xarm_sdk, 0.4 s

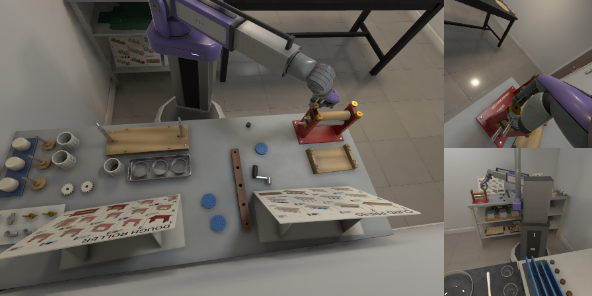R 340 662 1039, 1 0 -100, -51 86 0, 20, tips 16 29 122, 24 63 123, 7 64 123, -9 32 78, -18 32 70. Base. Camera 933 317 1705, -44 -1 -90, -16 98 7
arm.set_servo_cartesian([340.2, 661.9, 1038.8, -180.0, 0.4, -149.2])
arm.set_gripper_position(181)
arm.move_thumb(16.0, 28.7, 122.1)
arm.move_index(23.9, 63.1, 122.9)
arm.move_middle(6.6, 64.1, 122.8)
arm.move_ring(-8.6, 31.5, 78.1)
arm.move_little(-18.2, 32.3, 70.1)
base.move(0.0, 0.0, 0.0)

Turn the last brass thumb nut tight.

arm.set_servo_cartesian([340.2, 662.9, 1038.1, -179.7, 0.2, -189.4])
arm.set_gripper_position(6)
arm.move_thumb(19.0, 59.8, 108.3)
arm.move_index(21.0, 47.7, 118.5)
arm.move_middle(5.0, 48.6, 116.8)
arm.move_ring(-8.5, 29.8, 71.7)
arm.move_little(-15.8, 31.5, 63.6)
base.move(0.0, -0.2, 0.0)
